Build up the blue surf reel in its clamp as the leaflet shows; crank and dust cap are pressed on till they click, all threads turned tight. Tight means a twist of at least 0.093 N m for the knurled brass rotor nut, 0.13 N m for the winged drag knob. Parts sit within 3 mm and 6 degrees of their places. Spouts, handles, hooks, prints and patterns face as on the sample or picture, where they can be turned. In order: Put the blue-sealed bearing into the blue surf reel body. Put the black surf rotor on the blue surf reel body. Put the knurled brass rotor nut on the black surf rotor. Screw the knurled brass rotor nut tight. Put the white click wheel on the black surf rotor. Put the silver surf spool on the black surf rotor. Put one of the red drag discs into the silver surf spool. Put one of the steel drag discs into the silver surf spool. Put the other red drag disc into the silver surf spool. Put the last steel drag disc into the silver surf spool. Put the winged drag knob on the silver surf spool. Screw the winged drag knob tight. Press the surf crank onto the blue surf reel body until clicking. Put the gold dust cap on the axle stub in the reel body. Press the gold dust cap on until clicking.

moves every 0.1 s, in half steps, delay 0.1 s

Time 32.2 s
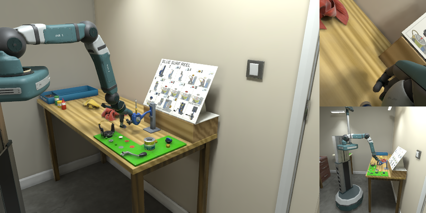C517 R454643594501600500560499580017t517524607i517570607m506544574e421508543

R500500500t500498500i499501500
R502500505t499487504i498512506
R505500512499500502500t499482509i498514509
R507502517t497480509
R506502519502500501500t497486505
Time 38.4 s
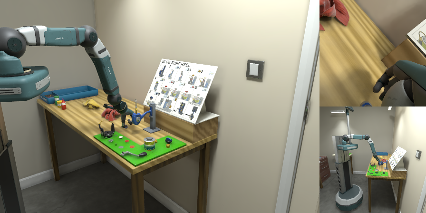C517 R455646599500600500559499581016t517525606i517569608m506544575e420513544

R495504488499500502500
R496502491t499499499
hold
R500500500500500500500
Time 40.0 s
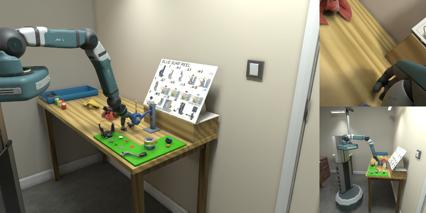C517 R455650598500600500559500581017t517524606i517569608m506544575e420516544

hold
hold
R500506500t499500501
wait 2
R498502499
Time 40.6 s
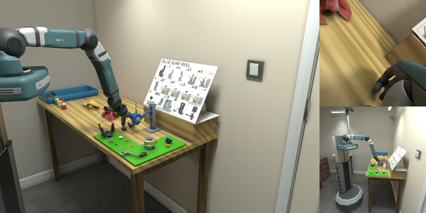C517 R455650599500600500559500581017t517525606i517569608m506544575e420517544

R499498497
R499494497
R497488496
R496488498
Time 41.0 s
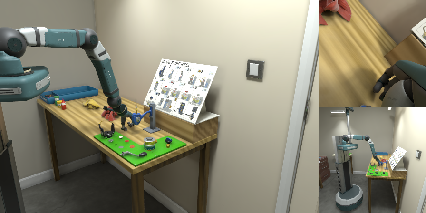C517 R455649598500600500559500581017t516525607i517569608m506544575e420516544

R498490499
Rt501500500
hold
hold
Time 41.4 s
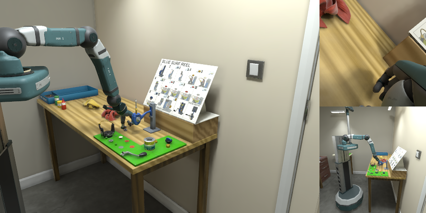C517 R455647598500600500559500581017t517524607i517569608m506544575e420514544

R496498491
R491496482
R488494476
R489494477
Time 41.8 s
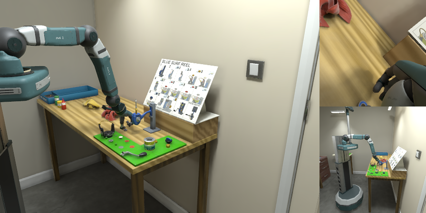C517 R453647596500600500559500580017t517524607i517569608m506544575e420513544

R494496486
hold
hold
R499506502
R497512505
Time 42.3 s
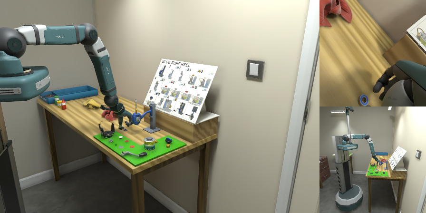C517 R452646593500600500559500580017t517524607i517569608m506544575e420511544

R498518508
R499520506
R499518502
R500516500
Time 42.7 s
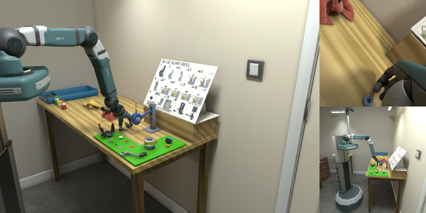C517 R452650594500600500559500581017t517524607i517569608m506544575e420514544

hold
hold
Rt500505500i500496501
hold
